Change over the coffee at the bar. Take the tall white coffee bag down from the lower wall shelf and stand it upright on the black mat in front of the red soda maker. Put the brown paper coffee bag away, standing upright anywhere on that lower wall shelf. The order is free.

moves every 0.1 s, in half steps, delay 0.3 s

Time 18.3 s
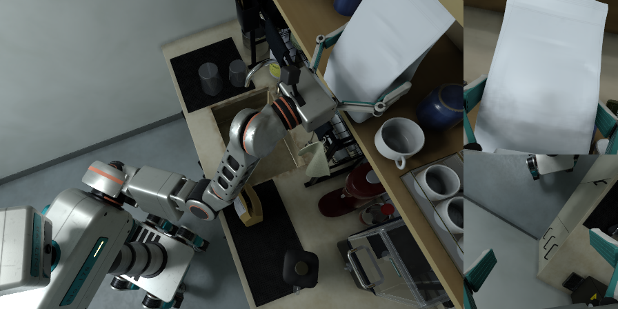C568 R418678170500600501543499590144e349653143 L557610339587479545546500411144e464698294

hold
hold
hold
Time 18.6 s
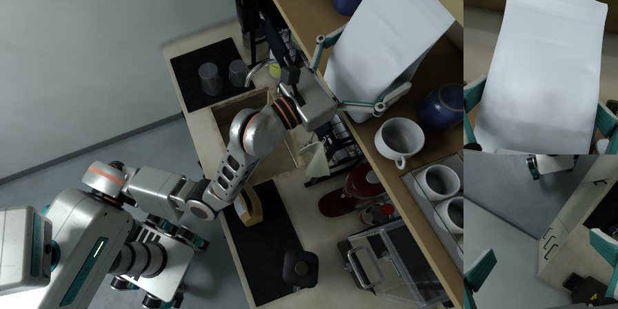C568 R418678170500600501543499590144e349653143 L557610339587479545546500411144e464698294

hold
L500498500500500500490
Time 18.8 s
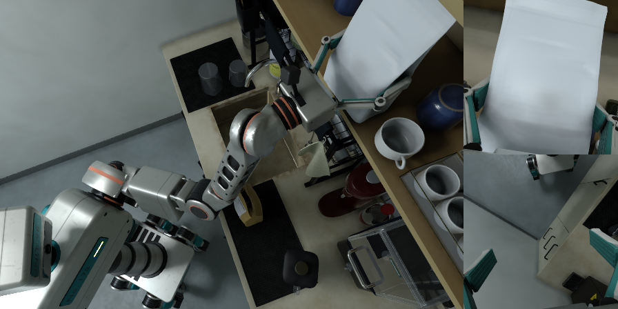C568 R418678170500600501543499590144e349653143 L558610339587479545546500411126e464698294

hold
hold
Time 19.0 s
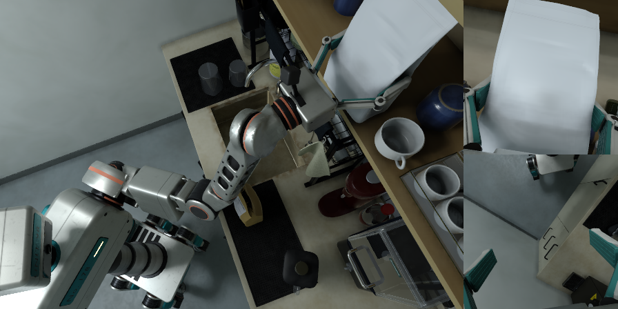C568 R418678170500600501543499590144e349653143 L557610339587479545546500411126e464698294

hold
L500496500500500500490
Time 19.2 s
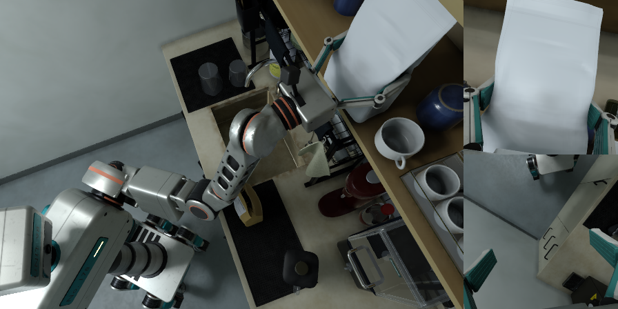C568 R418678170500600501543499590144e349653143 L557610339587479545546500411119e464698294

L493486496
L483474492
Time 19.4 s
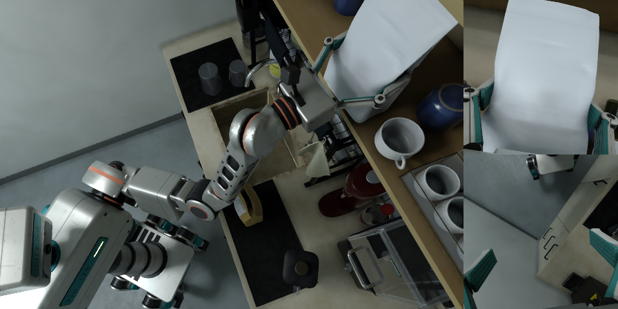C568 R418678170500600501543499590144e349653143 L557610339587480545546500411119e464698294

L463468482
L439468471
